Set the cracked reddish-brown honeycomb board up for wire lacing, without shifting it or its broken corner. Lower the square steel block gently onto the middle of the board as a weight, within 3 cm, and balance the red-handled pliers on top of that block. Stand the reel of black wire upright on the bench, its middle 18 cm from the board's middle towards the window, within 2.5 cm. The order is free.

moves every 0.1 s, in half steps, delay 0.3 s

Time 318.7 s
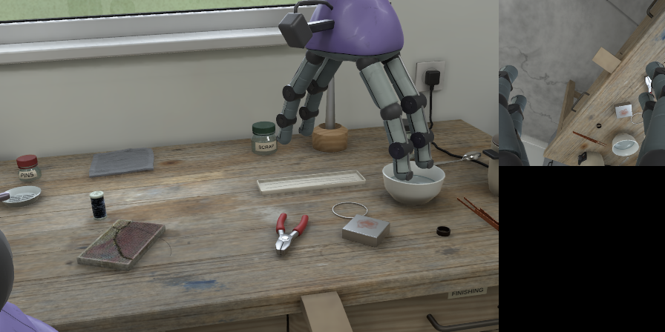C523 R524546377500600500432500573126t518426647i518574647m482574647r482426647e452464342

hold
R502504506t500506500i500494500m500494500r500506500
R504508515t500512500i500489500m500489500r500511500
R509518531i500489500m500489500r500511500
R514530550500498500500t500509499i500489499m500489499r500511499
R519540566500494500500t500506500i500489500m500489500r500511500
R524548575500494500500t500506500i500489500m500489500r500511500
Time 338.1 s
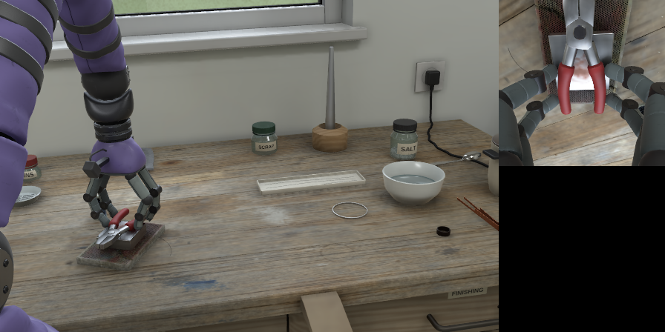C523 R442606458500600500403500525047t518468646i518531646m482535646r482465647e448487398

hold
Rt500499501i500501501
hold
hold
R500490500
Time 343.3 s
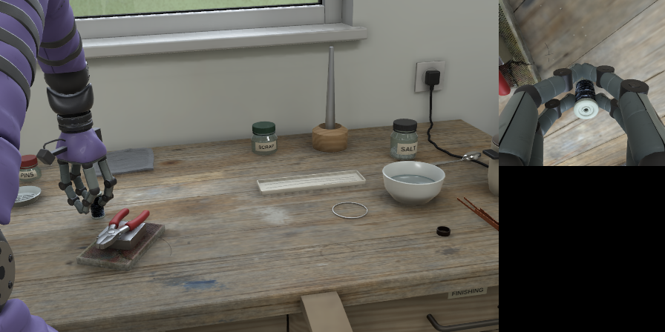C523 R420608477500600500411500545000t518495647i518505648m482521646r482486647e434499409

R502460499
R500474500
R499488498
hold
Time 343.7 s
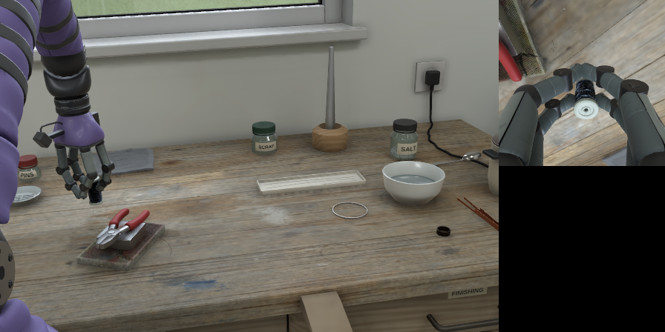C523 R420598477500600501411500545000t518495647i518505648m482521646r482486647e435495406

R500498500
hold
hold
R507500509
R517500522
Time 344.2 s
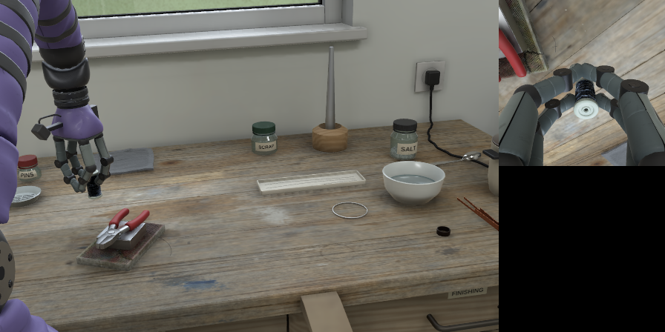C523 R420597477500600500411500545000t518495647i518505648m482521646r482486647e435494405

R533502542
R543508558
R543526558
R536542546
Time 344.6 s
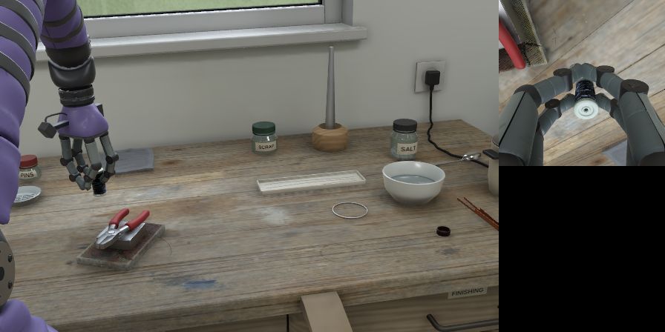C523 R424597482500600500411500545000t518495647i518505648m482521646r482486647e436498408

R521542527
R507536509500500500500
R500524500
R499514498
